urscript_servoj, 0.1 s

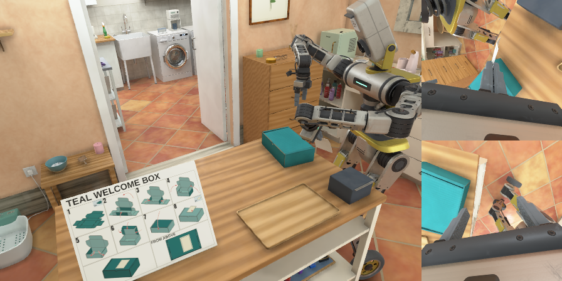R joints 130 58 -115 135 112 -83 -59, 300 -198 202, 0 0 -100, -76 -65 0, 90. L joints 94 41 -92 77 133 -107 -17, 413 182 202, -57 -34 -74, 64 38 -67, 0. Torso joints 437. Base. Camera 1032 1103 800, -15 -86 -49, -98 21 -6
servoj([2.2695, 1.0040, -2.0024, 2.3494, 1.9467, -1.4528, -1.0336]) # right
rq_move(47) # right
servoj([1.6438, 0.7189, -1.6010, 1.3398, 2.3144, -1.8648, -0.2975]) # left
rq_move(255) # left
set_torso([0.437])
set_base([0.000, 0.000, 0.0000])

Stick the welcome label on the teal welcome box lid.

servoj([2.2696, 1.0052, -2.0025, 2.3503, 1.9463, -1.4529, -1.0337]) # right
servoj([1.6438, 0.7175, -1.6007, 1.3420, 2.3146, -1.8627, -0.2940]) # left
set_base([0.000, 0.000, -0.0708])
